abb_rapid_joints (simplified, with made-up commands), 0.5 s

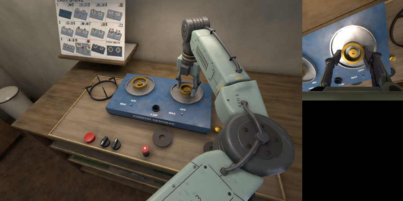R joints 24 96 -83 72 94 -98 -134, 830 128 110, 0 0 -100, 3 -100 0, 60. Torso joints 619. Base. Camera 390 -68 554, 49 46 -74, 62 -78 -8
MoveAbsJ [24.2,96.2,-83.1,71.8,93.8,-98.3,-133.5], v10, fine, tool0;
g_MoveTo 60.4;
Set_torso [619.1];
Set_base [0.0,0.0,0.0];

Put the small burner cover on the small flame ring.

g_MoveTo 73.8;
Set_base [0.0,0.1,0.0];
